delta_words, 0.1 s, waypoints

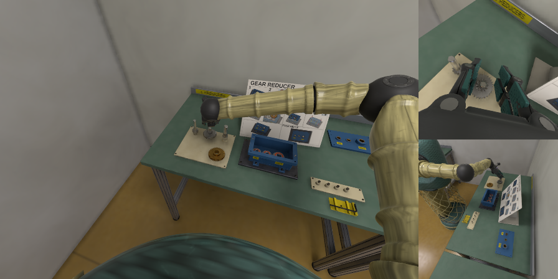R 3 550 676, -3 75 66, 100 -1 5, 40. Base. Camera 665, 0 72 70, 100 0 0

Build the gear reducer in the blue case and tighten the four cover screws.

R down 1 tipaway 0 B500500500
